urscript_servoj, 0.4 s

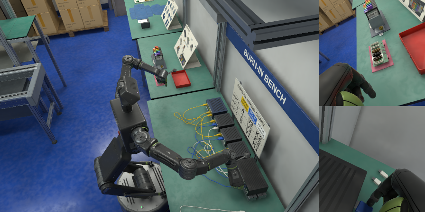R joints 99 64 -118 77 -121 82 -50, 499 -584 81, 20 -8 -98, -26 -97 3, 8, tips 18 29 125, 16 59 125, 7 45 63, -10 43 56, -22 42 51. L joints 125 64 -129 118 -111 101 -38, 427 404 171, 17 1 -99, 1 -100 0, 9, tips 15 -30 124, 15 -64 125, 6 -43 74, -10 -41 66, -21 -39 60. Torso joints 385. Base. Camera -103 -1103 1498, 21 68 -70, 93 -37 -8
servoj([1.7272, 1.1177, -2.0657, 1.3519, -2.1194, 1.4355, -0.8785]) # right
rq_move(235) # right
set_thumb([0.018, 0.029, 0.125]) # right
set_index([0.016, 0.059, 0.125]) # right
set_middle([0.007, 0.045, 0.063]) # right
set_ring([-0.010, 0.043, 0.056]) # right
set_little([-0.022, 0.042, 0.051]) # right
servoj([2.1807, 1.1239, -2.2438, 2.0628, -1.9375, 1.7581, -0.6655]) # left
rq_move(231) # left
set_thumb([0.015, -0.030, 0.124]) # left
set_index([0.015, -0.064, 0.125]) # left
set_middle([0.006, -0.043, 0.074]) # left
set_ring([-0.010, -0.041, 0.066]) # left
set_little([-0.021, -0.039, 0.060]) # left
set_torso([0.385])
set_base([0.000, 0.000, 0.0000])

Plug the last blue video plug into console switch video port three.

servoj([1.7274, 1.1220, -2.0661, 1.3544, -2.1212, 1.4345, -0.8790]) # right
rq_move(255) # right
set_thumb([0.018, 0.043, 0.121]) # right
set_index([0.018, 0.046, 0.121]) # right
set_middle([0.007, 0.044, 0.063]) # right
rq_move(232) # left
set_thumb([0.015, -0.030, 0.125]) # left
set_base([0.000, 0.000, -0.0002])
